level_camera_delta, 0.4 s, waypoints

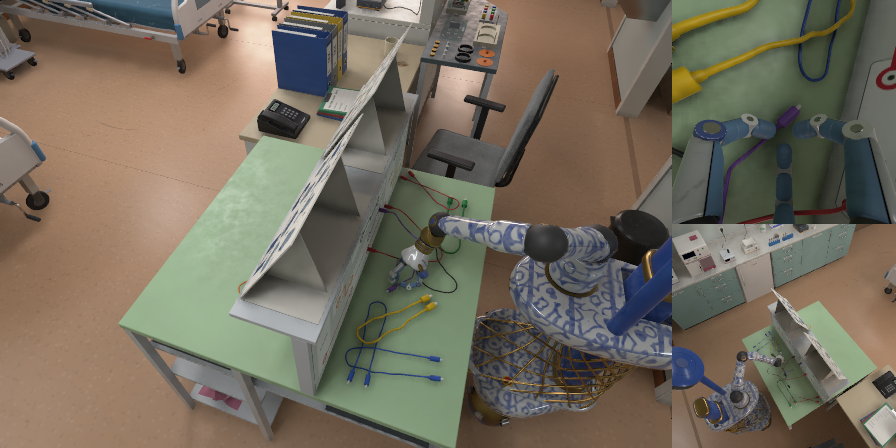R 198 1162 762, -47 83 -29, -81 -28 52, 22, tips 0 -19 133, 16 10 132, -16 10 132. Base. Camera 1185, 0 75 66, 100 0 0

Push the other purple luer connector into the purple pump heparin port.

R495506494501500500501t500500500i500500500m500500500 B500500500
